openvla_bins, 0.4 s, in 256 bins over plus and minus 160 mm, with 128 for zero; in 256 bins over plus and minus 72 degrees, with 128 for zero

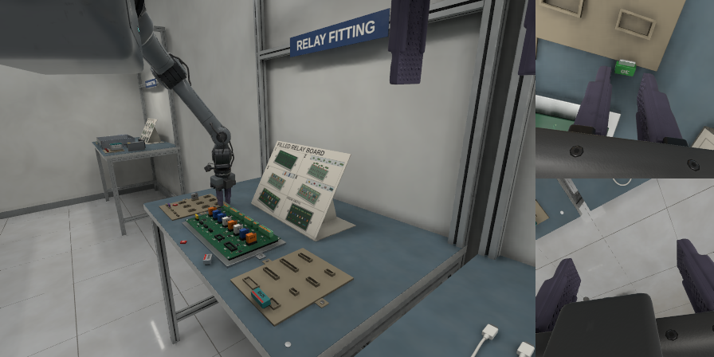R 145 -87 212, 4 96 28, 34 25 -91, 94. L -186 98 1202, -2 92 39, 74 -25 62, 27. Base. Camera 443, -4 -96 -28

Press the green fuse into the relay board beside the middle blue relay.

128 128 128 128 128 128 255 127 136 131 126 130 129 0 128 128 128
